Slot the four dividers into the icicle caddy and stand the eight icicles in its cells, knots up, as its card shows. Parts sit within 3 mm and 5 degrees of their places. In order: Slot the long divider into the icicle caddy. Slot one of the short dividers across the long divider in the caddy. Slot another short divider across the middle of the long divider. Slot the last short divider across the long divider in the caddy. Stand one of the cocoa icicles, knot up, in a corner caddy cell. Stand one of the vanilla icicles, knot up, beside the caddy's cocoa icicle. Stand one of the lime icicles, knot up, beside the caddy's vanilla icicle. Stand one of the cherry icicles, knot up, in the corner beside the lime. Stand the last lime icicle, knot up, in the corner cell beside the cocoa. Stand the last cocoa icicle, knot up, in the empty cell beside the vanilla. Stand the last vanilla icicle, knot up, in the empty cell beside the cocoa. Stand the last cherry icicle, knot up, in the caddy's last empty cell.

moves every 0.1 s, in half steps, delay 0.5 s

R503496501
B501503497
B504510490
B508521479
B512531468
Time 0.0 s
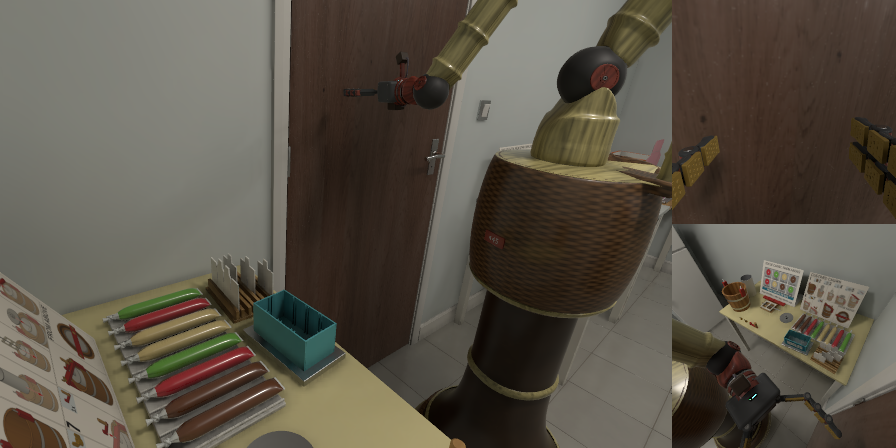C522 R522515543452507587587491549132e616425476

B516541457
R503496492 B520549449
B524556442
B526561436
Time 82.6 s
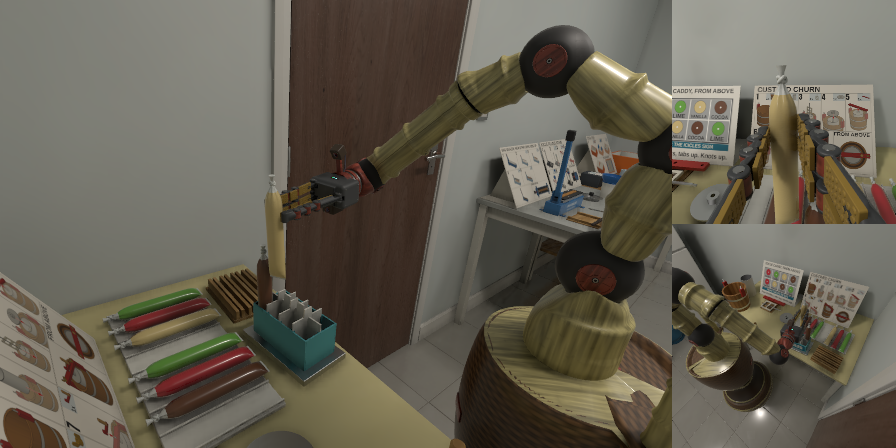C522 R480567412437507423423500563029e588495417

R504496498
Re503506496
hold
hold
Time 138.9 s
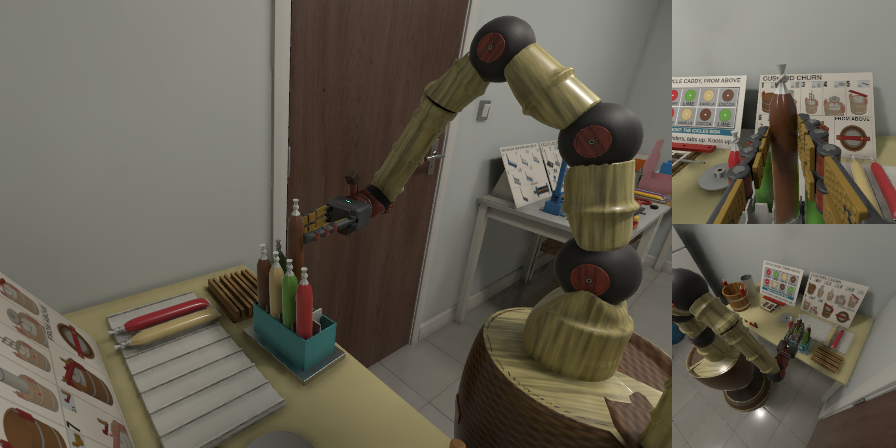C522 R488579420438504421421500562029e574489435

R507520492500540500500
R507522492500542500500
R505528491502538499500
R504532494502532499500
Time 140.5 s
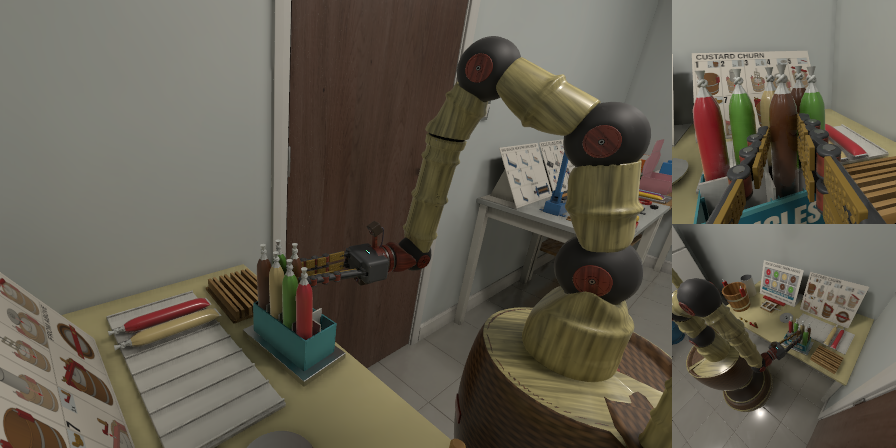C522 R490602418410503457456499590029e570497434

hold
hold
R502500499500500500510
R502500499500500500505
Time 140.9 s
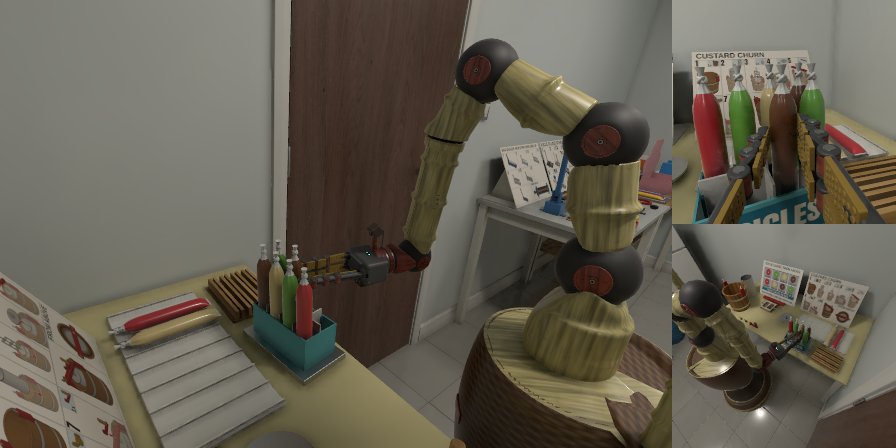C522 R490602418410503457457499590029e569498435

hold
hold
hold
hold
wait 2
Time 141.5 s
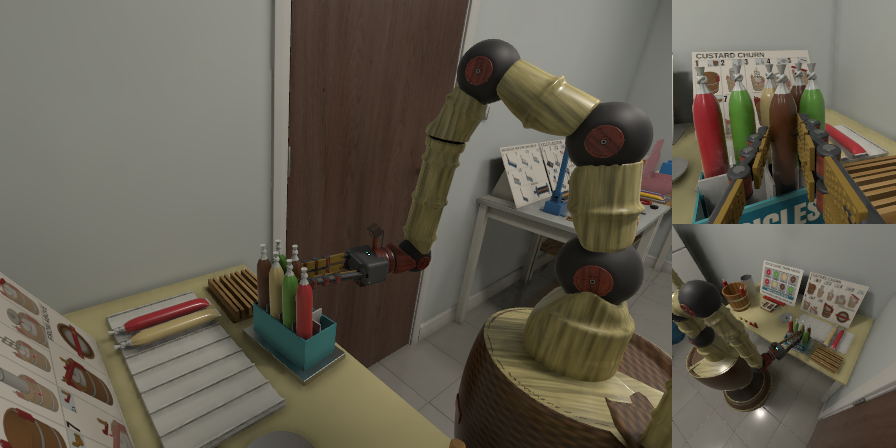C522 R490602418410503457456499590029e570498434

R517480507504500498500
R528458513505498496503
R526424512508494489500
R512400506514492482500
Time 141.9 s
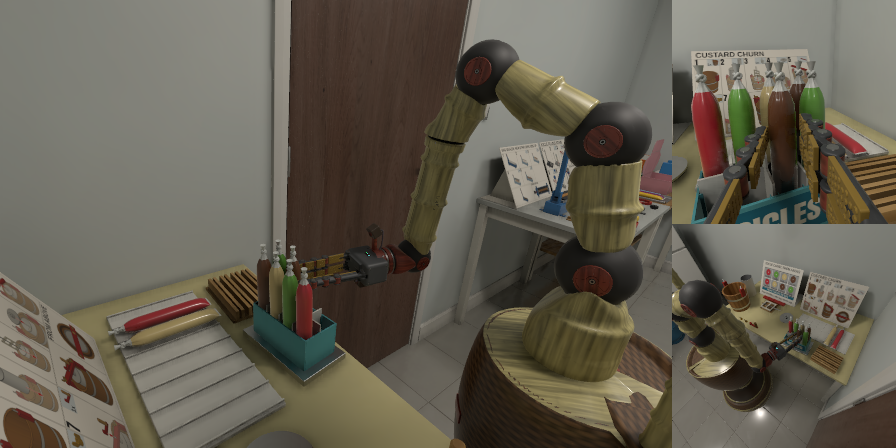C522 R490603418410503457456499590034e570498434

R501384502518490478500
R495388498517488476500
R475412494518488473500
R455440489519490471500
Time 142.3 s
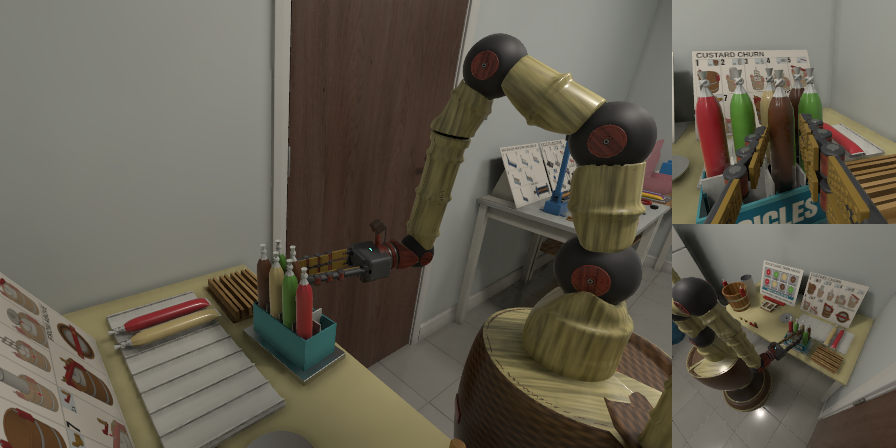C522 R492599419410505456456498590034e574494433

R435470480520490468500
R426488476520492468500
R423498475520492468500
R423500475521492470500
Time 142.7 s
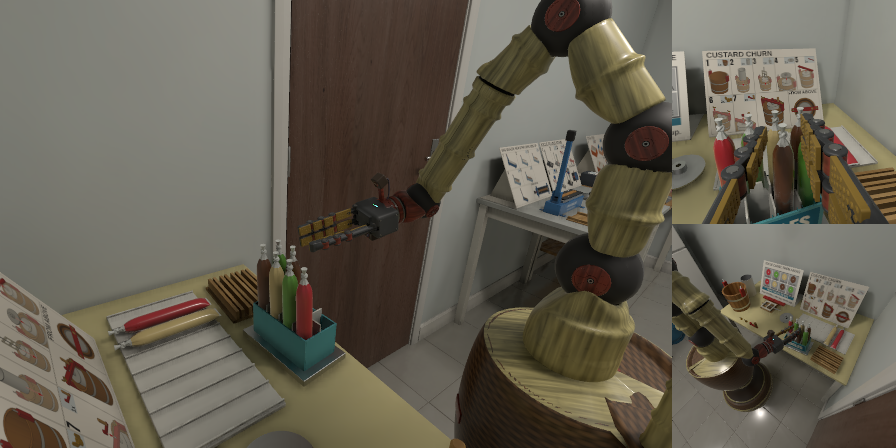C522 R493579420415522452450496587037e594475416

R426498476521494470500
R427500478521494470500
R427504478522496472500
R425512478522496472500
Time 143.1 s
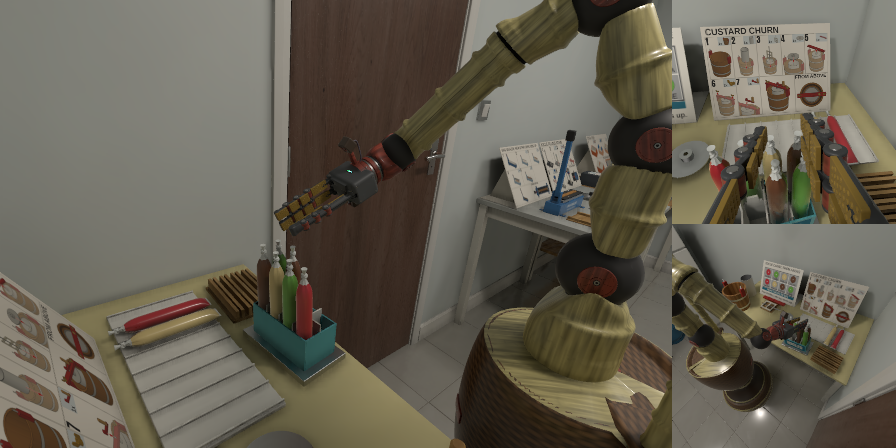C522 R481572417426546451443496582037e598470408

R425526478524498473500
R427538482528500475500
R430554483532502478500
R432564484532504480500
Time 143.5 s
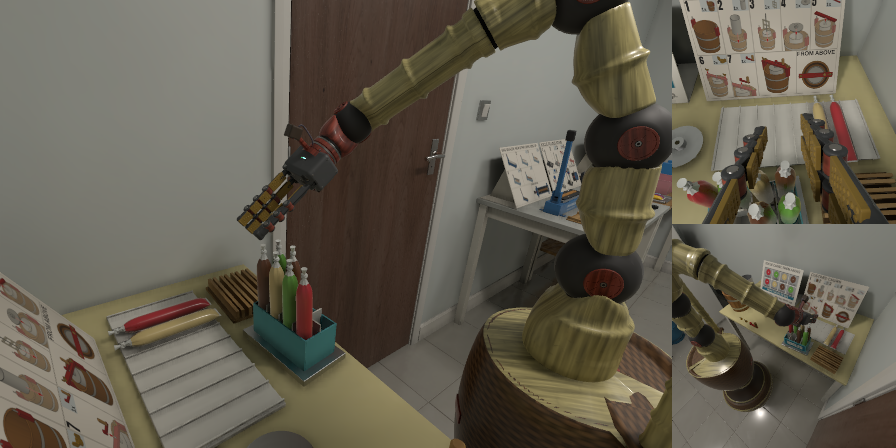C522 R465572412442568456438498579037e588470407

R436578487534506483500
R438584490535506485500
R440588491536506487500
R441588493536506487500
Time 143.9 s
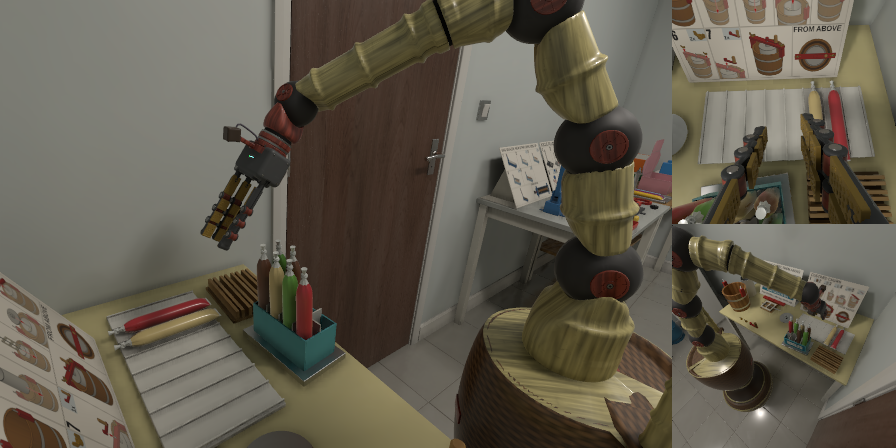C522 R450578407458585468436497577037e572475406

R446586493534506488500
R448578494532506489500
R460562495527504491500
R474544497520502495500
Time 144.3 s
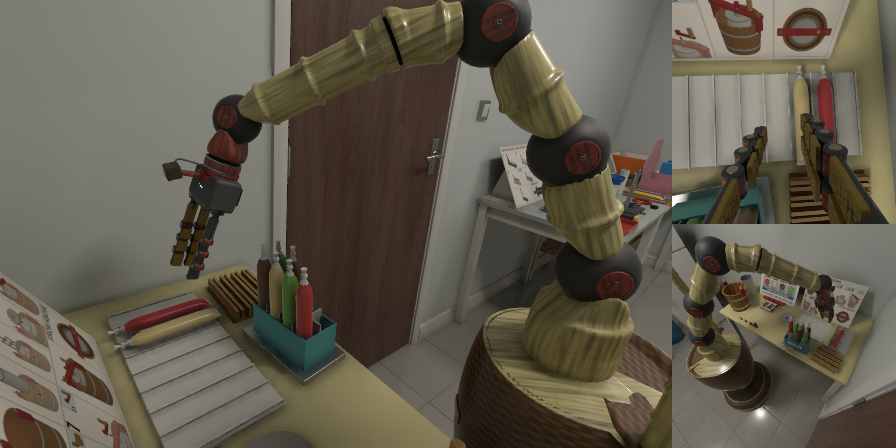C522 R436593404470595490437488577037e553486401

R489520501510502497500
hold
R504496503501500502500
hold
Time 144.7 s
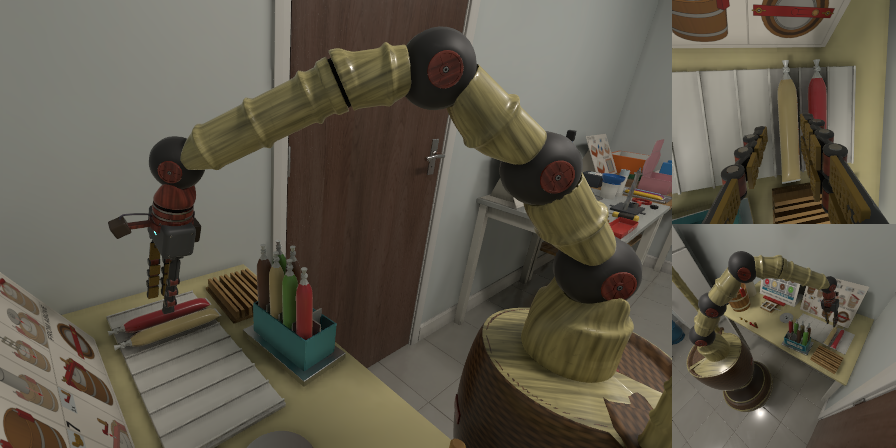C522 R423610402479597514438476575037e535502393

hold
R499514507
R496532511
R496546515
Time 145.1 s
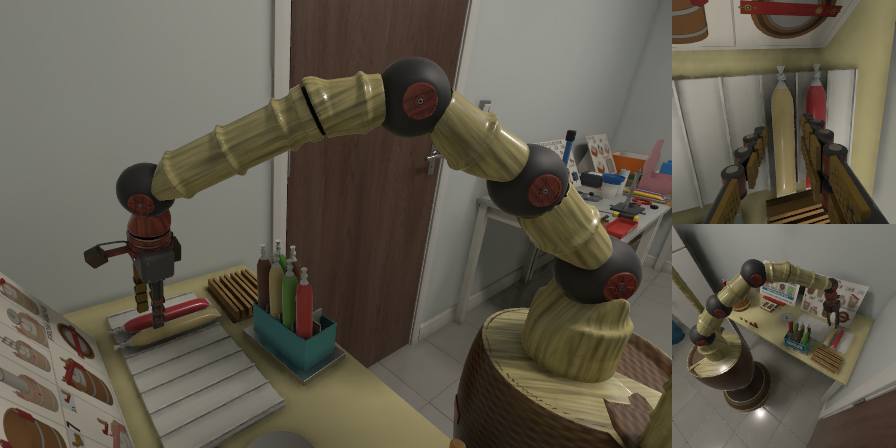C522 R419616402483596523438471573037e529510390

R494546514
R497538512
R497530508
R500514504
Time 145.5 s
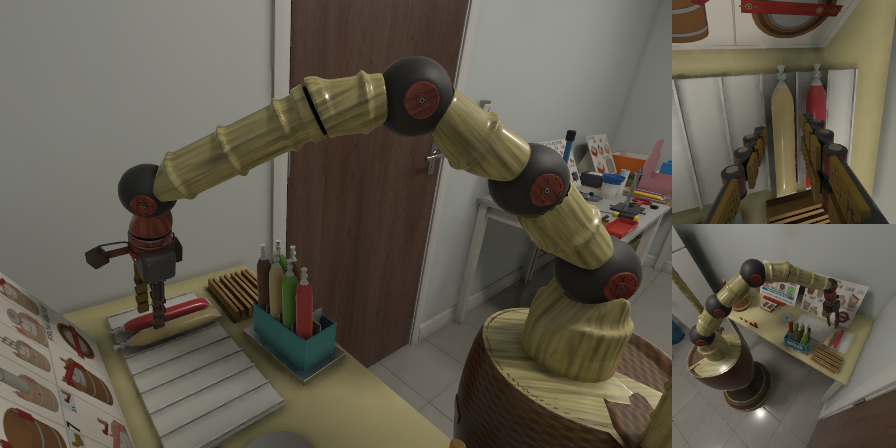C522 R419617402482596524438470573037e529510390

hold
R503496501500500500463
hold
hold
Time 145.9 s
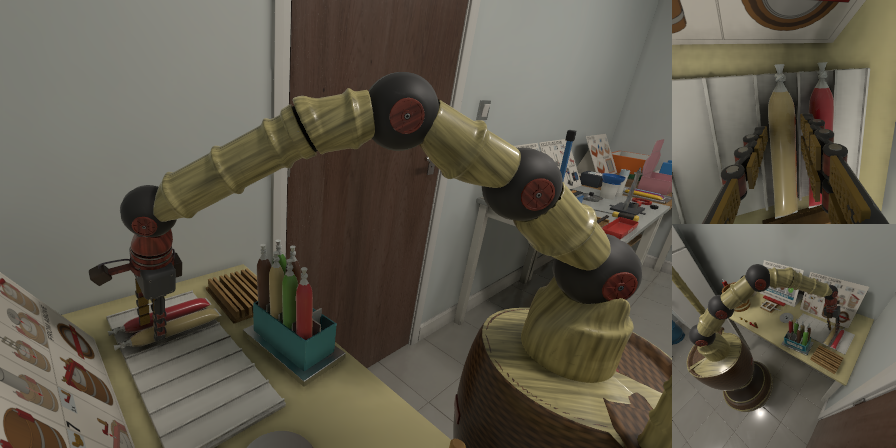C522 R417627405483596523438471573037e525515391

hold
hold
hold
hold
hold
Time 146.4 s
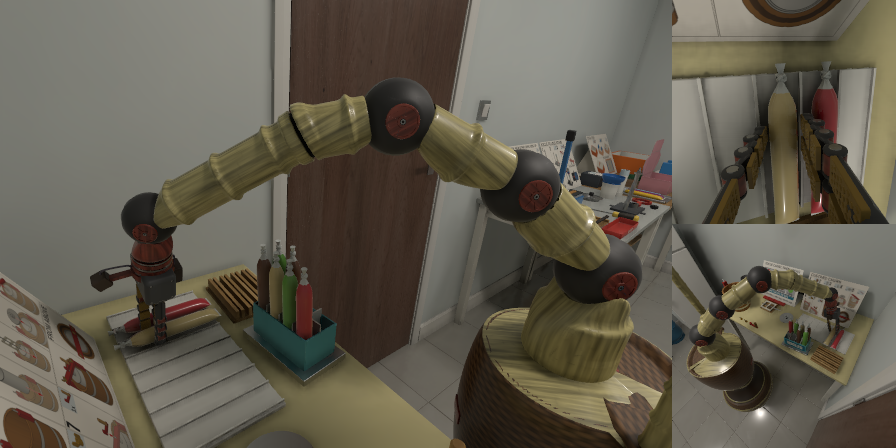C522 R417629405483596523438471573037e524517391

hold
hold
hold
hold
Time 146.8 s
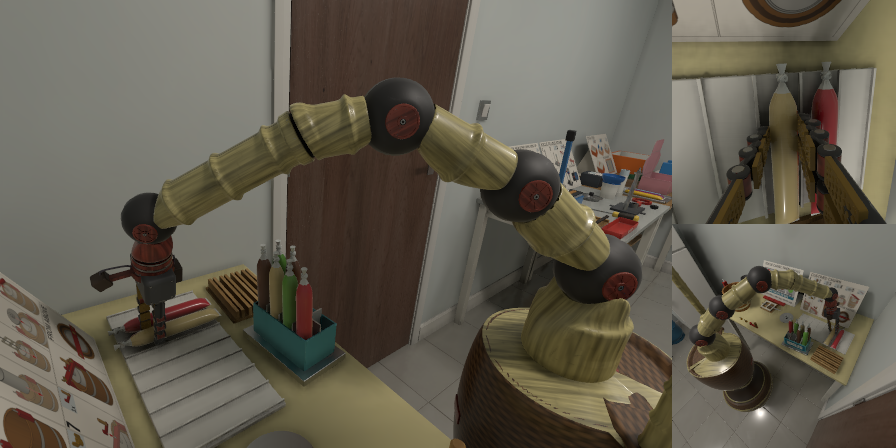C522 R417629405483596523438471573030e524517391

hold
R504496503
R504496505
hold
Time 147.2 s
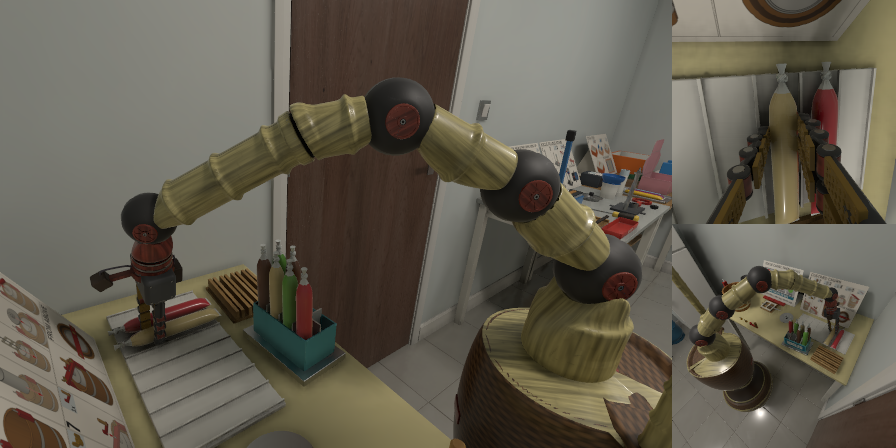C522 R417629405483596524438471573029e524517391

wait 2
R503470501
R506440499499500503500
R514406493492498506500
R527394487483496506500
R533388482473494509500
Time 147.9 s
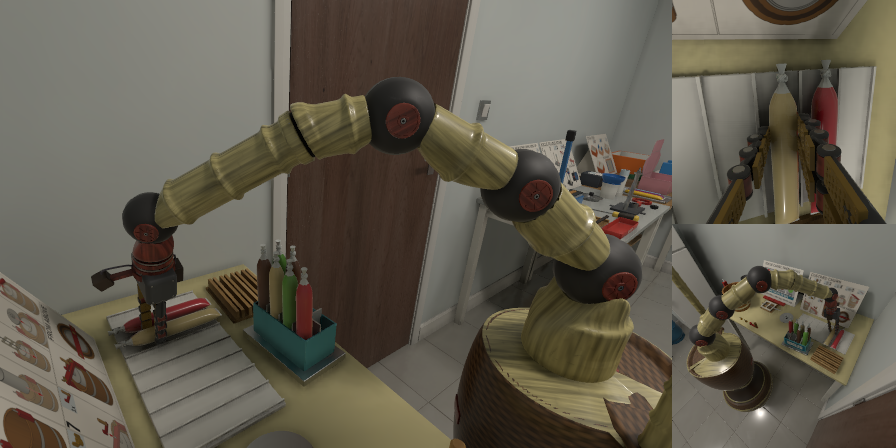C522 R417629405483596523438471573029e525516392

R538392477467494509500
R541394474462492509500
R542394471462492509500
R545394474463492511500
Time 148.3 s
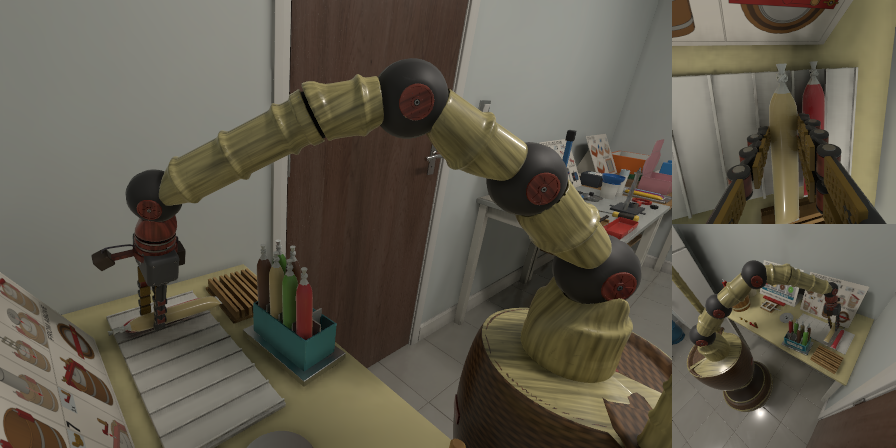C522 R419618404480596520438471573029e529510392

R549396476464492513500
R553398481463492516500
R556402486463492516500
R563408492465492519500
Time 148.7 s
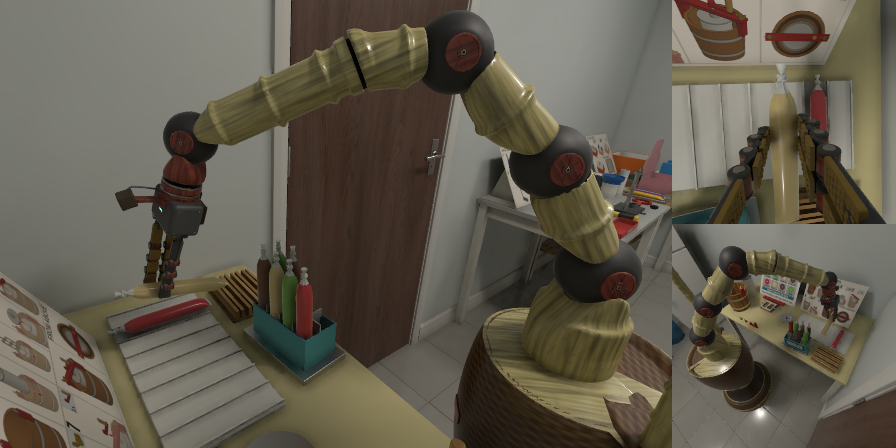C522 R426596399472596497437484576029e543494396

R567412496468494520500
R572418503468494522500
R576420505469494524500
R578424509470492526500
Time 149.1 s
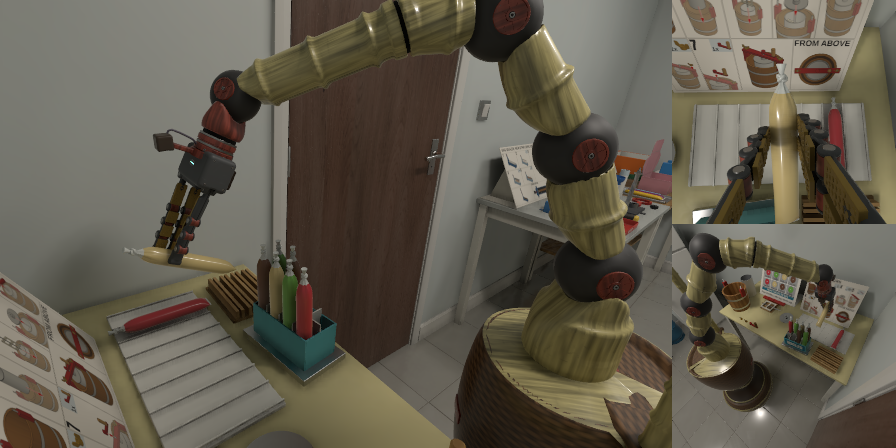C522 R436576394463589473434496575029e559482401

R578426509470492526500
R579430511470494526500
R579436515470494526500
R582452527472492525500
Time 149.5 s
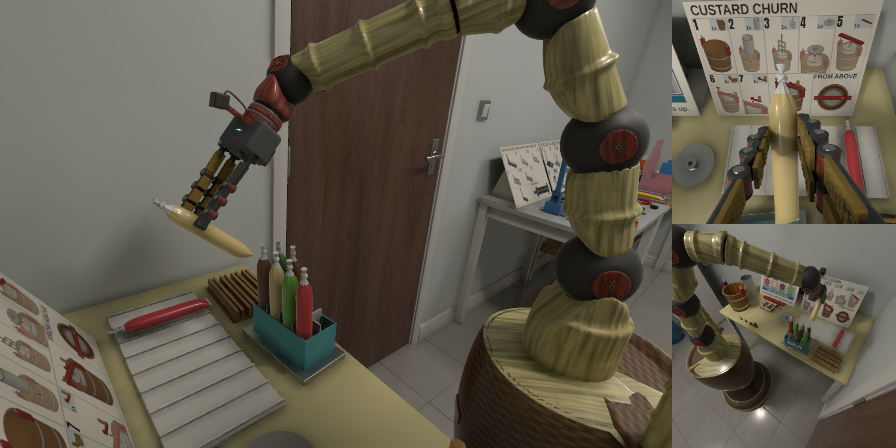C522 R449560393452574453431502572029e577473403

R585470537473492526500
R586492549471492527500
R588508557471490527500
R587524560472490525500e470514552
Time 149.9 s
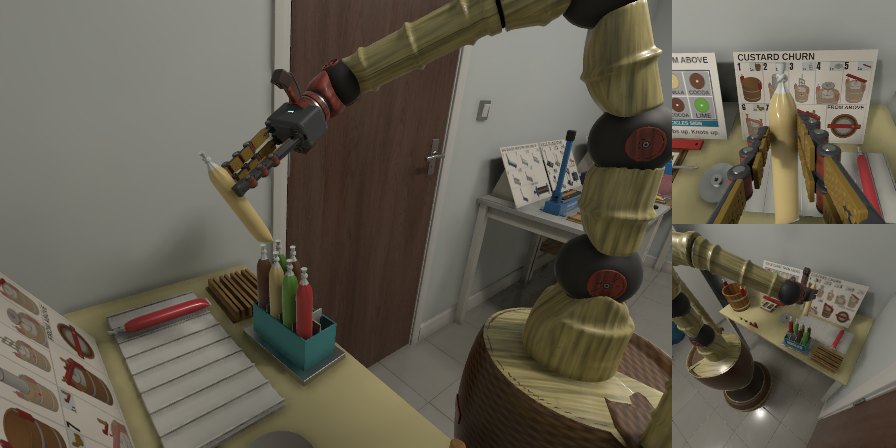C522 R465546395442553438428503569029e593468404

R578538556476490523500e458520565
R554560538482494518500e448528567
R530582521489496510500e441538566
R513592505494496505500e438540561
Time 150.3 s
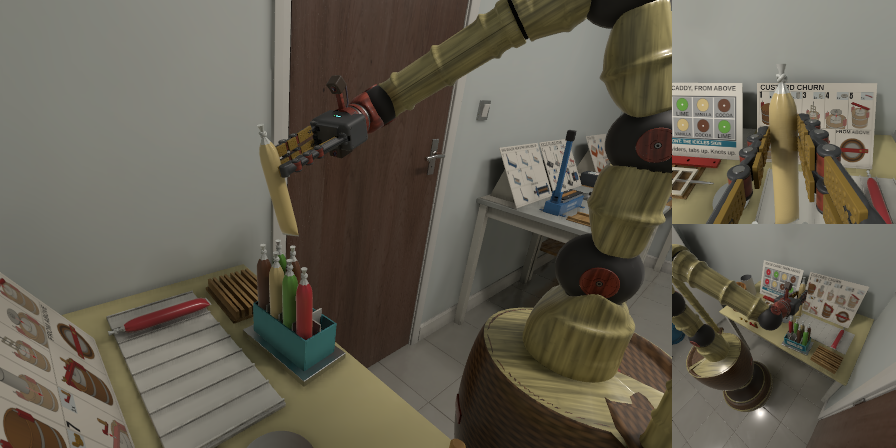C522 R482541403438528427424502566029e601467405

R506592499497498504500e438542556
R504590498496500502500e441544553
R504584500498500501500e445546551
R504570500498500501500e452540543
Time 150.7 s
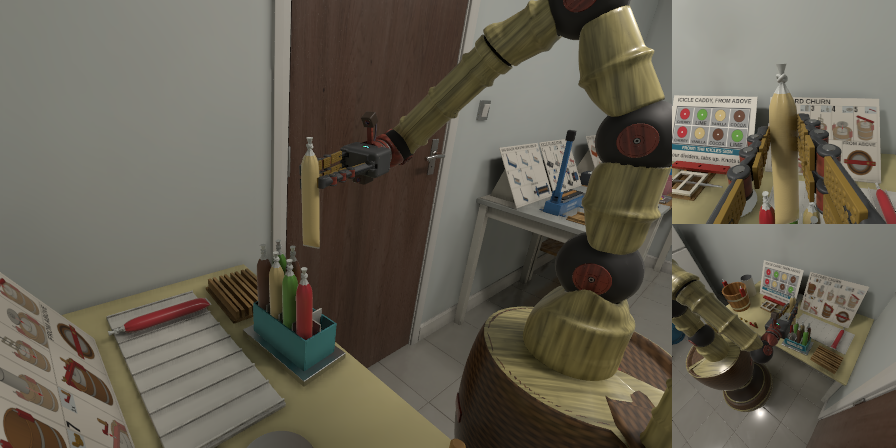C522 R495550413438508422421500562029e595471415

R502550499
R501526497
R503508496
R504496498501500502500
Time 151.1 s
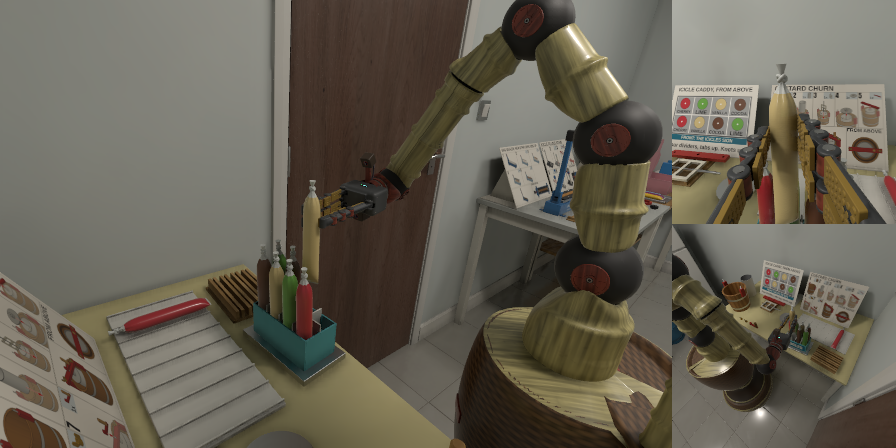C522 R496569413439504421421500561029e584479427

hold
hold
R499504498500502500500
R498512496500504500500
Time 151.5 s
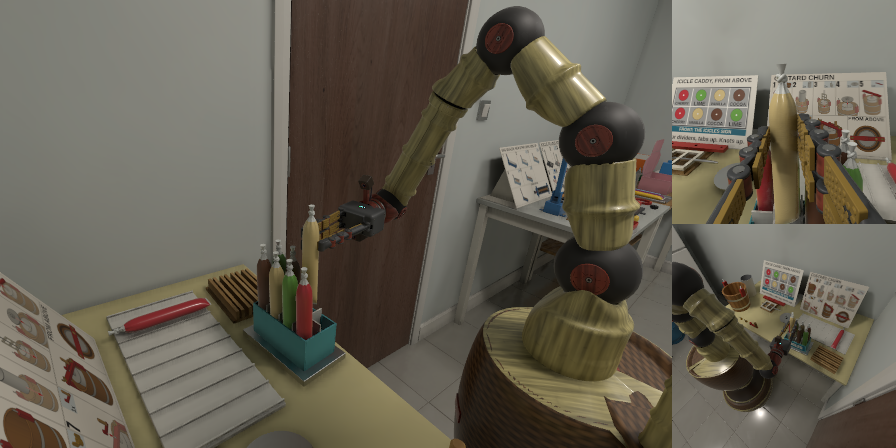C522 R495579413439504421421500561029e577485433

R500518496500506500500
R503518496500510500500
R505518496500522500500
R506520495500534500500
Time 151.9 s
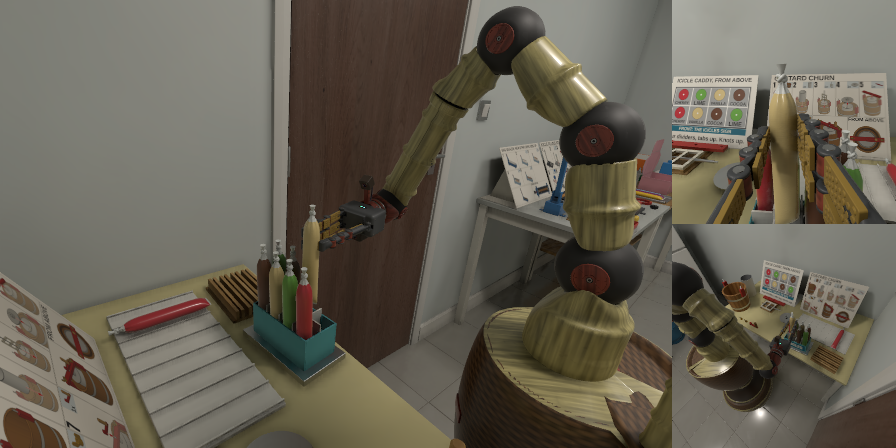C522 R496579413439503421421499561029e577485433

R507522492500542500500
R507524492500542500500
R505528491500538500500
R504532494500532500500
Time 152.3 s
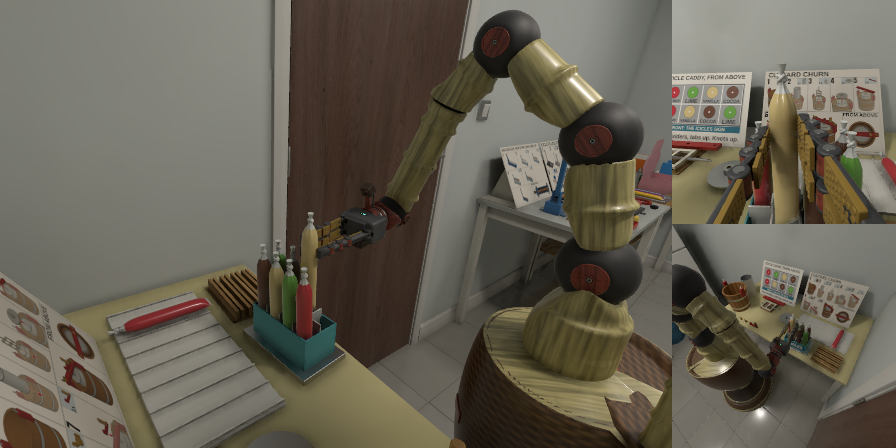C522 R495583413435503425424500566029e576487434

R503538496500518500500
R503542501
R503540501500500500500
R503536501
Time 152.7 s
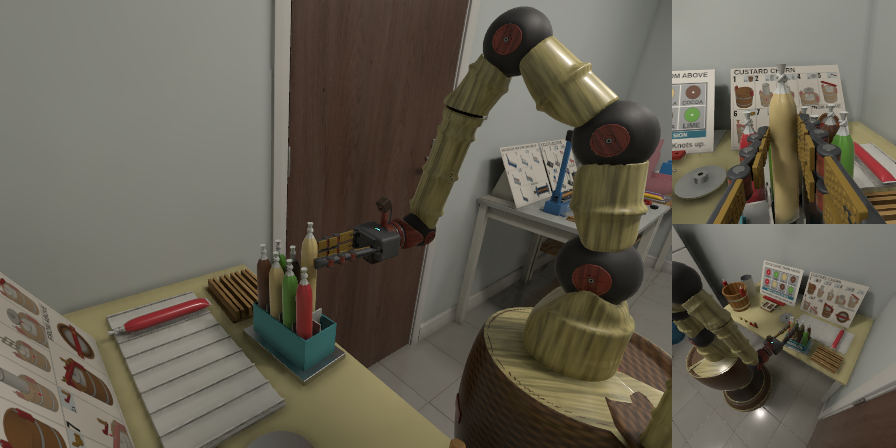C522 R496588412416503446446499584029e578486430

R504524498
R504516498
R502508499
R500506500
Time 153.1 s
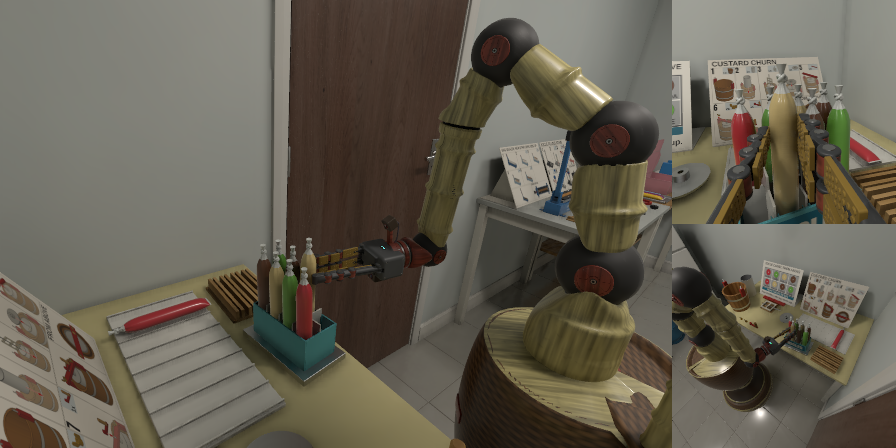C522 R497597411411503455455499589029e574490431

R500502500
hold
hold
R502500499502500499510
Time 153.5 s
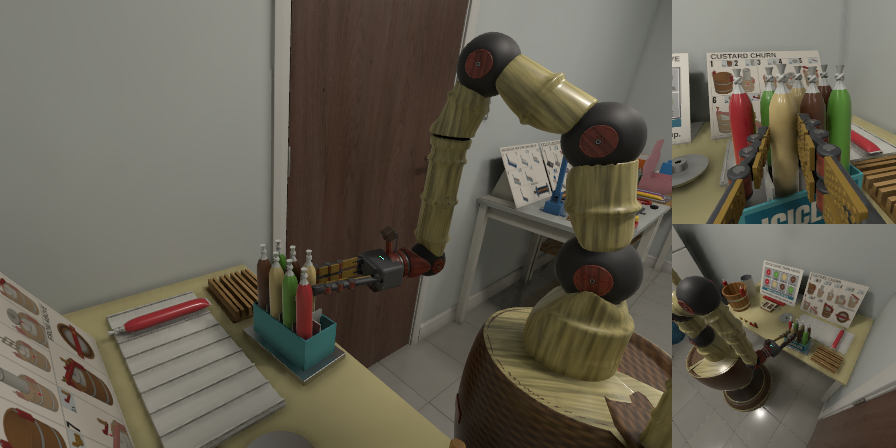C522 R497602411411503455455499589029e569496434

R502500499500500500505
hold
hold
hold
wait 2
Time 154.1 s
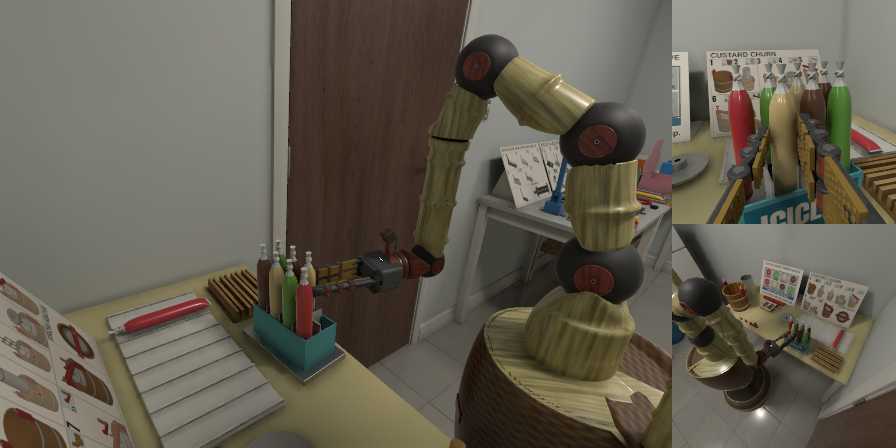C522 R497602411411503455455499589029e568497435

hold
hold
hold
hold
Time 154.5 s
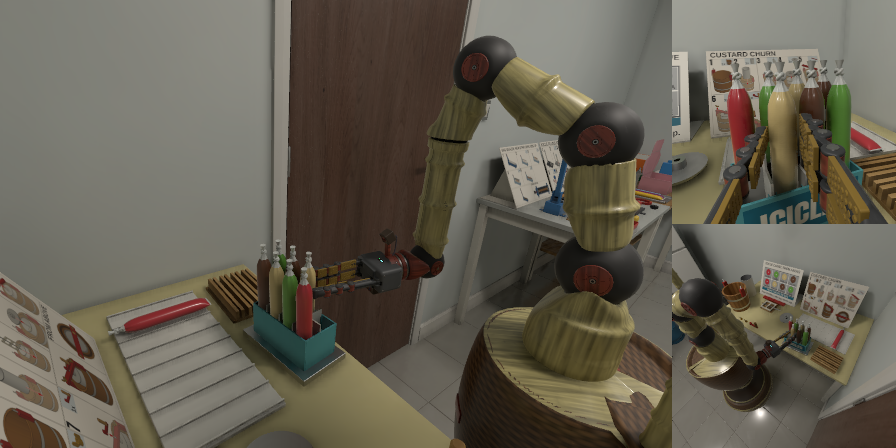C522 R496603411411503455455500589034e568497435

R501496497
hold
R501498497
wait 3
R517478507504500498503
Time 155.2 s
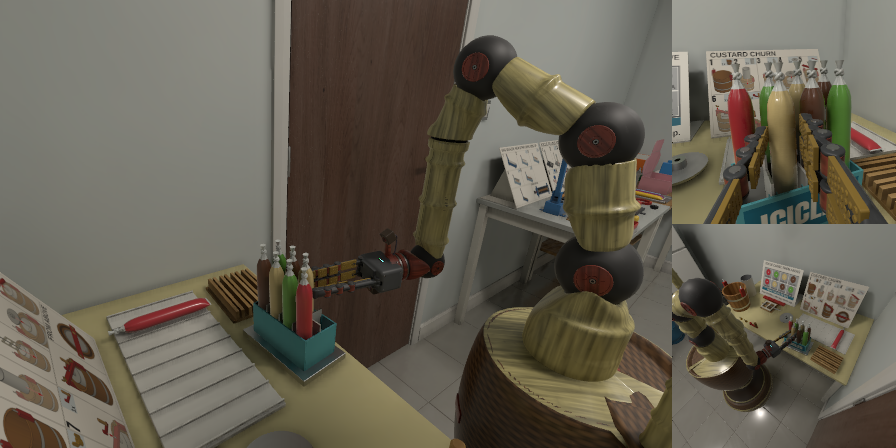C522 R497603411411503455455499589034e568497435

R531456514506498495500
R527422514510494488500
R512400506514492482500
R498384501516490479500
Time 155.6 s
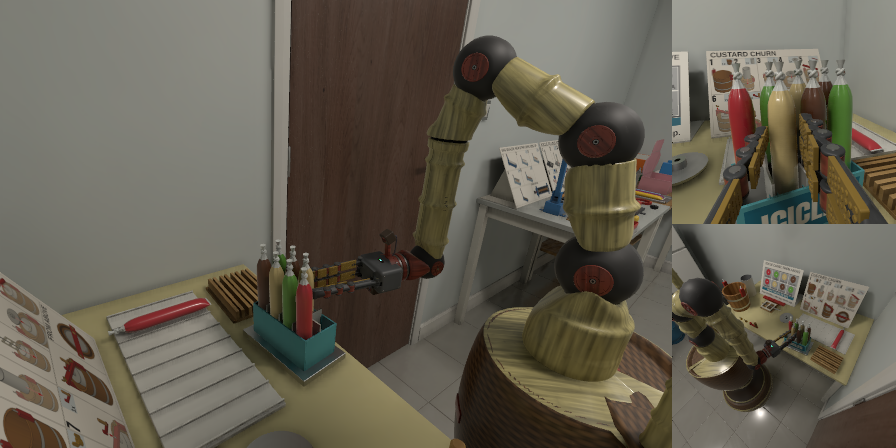C522 R496603411411503455455499589034e568497435

R493388499517488476500
R470414499518488473500
R445442498521490470500
R420472495523492469500
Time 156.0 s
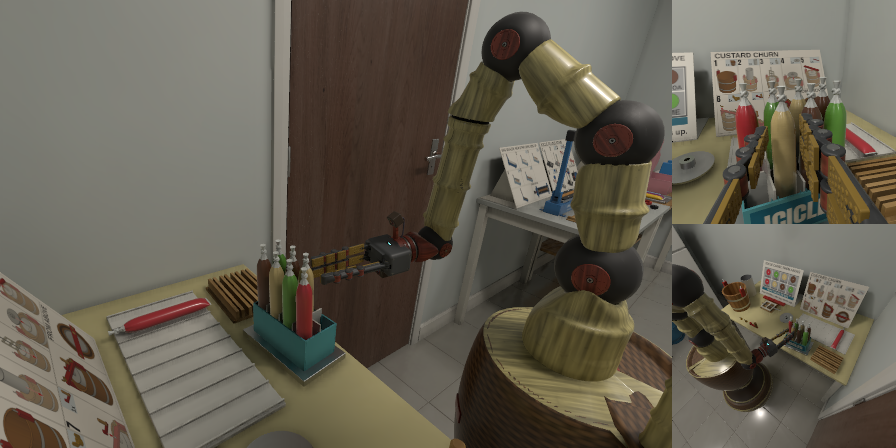C522 R501593413412510454453498588037e578488431

R408488493523492469500
R406498490520494468500
R408498489520494468500
R412498489521494470500
